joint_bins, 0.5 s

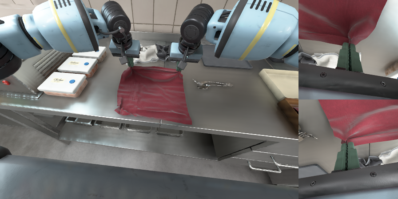R joints 130 21 -98 83 83 -78 65, 630 -89 85, 34 0 -94, 2 100 1, 2. L joints 128 28 -96 84 -98 78 -125, 641 140 83, 34 -2 -94, 4 100 0, 2. Torso joints 380. Base. Head 6 53. Camera 198 7 394, 60 6 -79, 10 -100 0

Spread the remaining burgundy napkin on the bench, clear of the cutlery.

111 116 124 95 112 147 113 0 112 114 124 94 115 106 114 0 128 128 128 128 128 128
